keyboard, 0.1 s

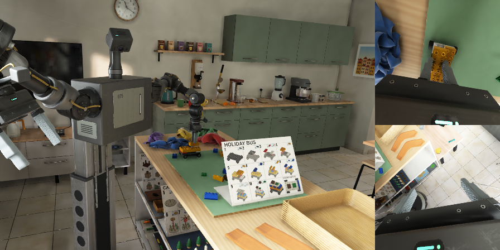R -293 211 548, 56 83 0, -8 6 -100, 110. L 73 590 1815, 0 100 0, 36 0 -93, 24. Base. Camera 702, 1 26 97, 100 -5 0

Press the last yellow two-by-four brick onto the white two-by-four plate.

L> a1 x24
